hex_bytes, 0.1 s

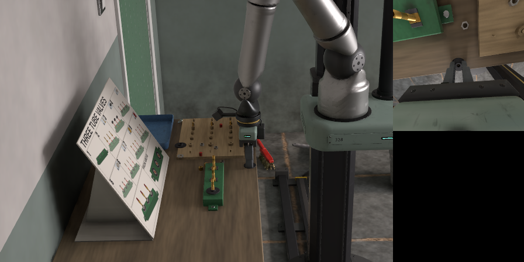R 101 878 1661, 0 100 0, 12 0 99, 15. Base. Camera 893, -2 42 91, 100 6 0

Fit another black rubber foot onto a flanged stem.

863780794809852800E80800800800
